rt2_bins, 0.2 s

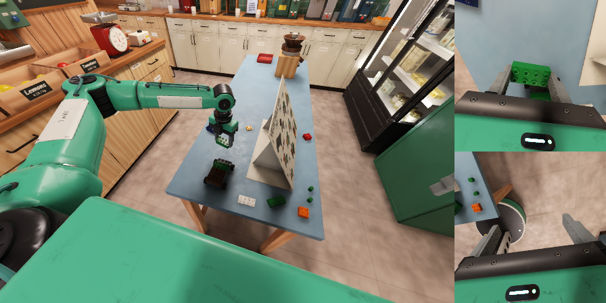R 402 -423 272, 0 0 -100, 0 -100 0, 110. L 568 176 89, 0 1 -100, -28 -96 -1, 62. Base. Head 17 50. Camera 128 22 571, 61 19 -77, 30 -95 0

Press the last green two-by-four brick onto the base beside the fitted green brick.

0 128 128 128 128 128 128 0 97 118 127 127 128 150 136 128 128 128 128 128
